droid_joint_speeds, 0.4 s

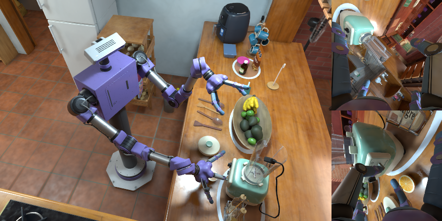R joints 46 -10 66 46 -79 -160, 871 -21 1050, 62 53 -58, -73 12 -68, 41, tips 0 -30 179, 146 0 157, 0 30 179, -140 0 163. L joints 54 1 109 49 -117 -54, 753 219 1396, 91 -16 -37, 18 98 0, 175, tips 0 97 179, 142 0 161, 0 -97 179, -144 0 160. Camera 929 -616 2275, -38 51 -77, 80 60 0

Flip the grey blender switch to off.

[-0.27, 0.01, 0.66, 0.07, -0.48, 0.36, 0.55, 0.000, -0.079, 0.005, 0.000, 0.000, 0.000, 0.000, 0.060, 0.001, 0.000, 0.000, 0.000, 0.00, 0.00, 0.00, 0.00, -0.01, 0.00, 0.10, 0.000, 0.000, 0.000, 0.000, 0.000, 0.000, 0.000, 0.000, 0.000, 0.000, 0.000, 0.000]
